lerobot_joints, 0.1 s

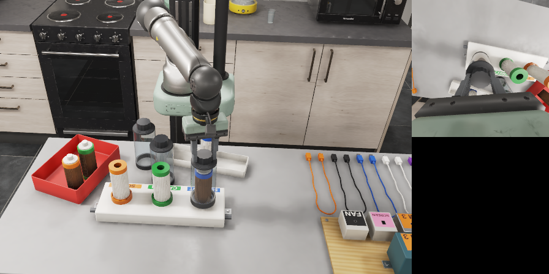R joints 15 48 50 69 -35 79 -164, 649 126 213, 0 0 -100, 28 -96 0, 42. Torso joints 579. Base. Camera 1514 161 911, -81 -3 -59, -5 100 2
{"j1.pos": 14.8, "j2.pos": 47.5, "j3.pos": 50.3, "j4.pos": 69.1, "j5.pos": -35.2, "j6.pos": 78.5, "j7.pos": -164.0, "grip.pos": 38, "t1.pos": 579.3, "forward.pos": 0.0, "left.pos": 0.0, "turn_left.pos": 0.0}

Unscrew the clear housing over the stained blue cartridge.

{"j1.pos": 14.8, "j2.pos": 47.4, "j3.pos": 50.3, "j4.pos": 68.8, "j5.pos": -35.1, "j6.pos": 78.9, "j7.pos": -164.2, "grip.pos": 50, "t1.pos": 579.6, "forward.pos": 0.0, "left.pos": 0.0, "turn_left.pos": 0.0}
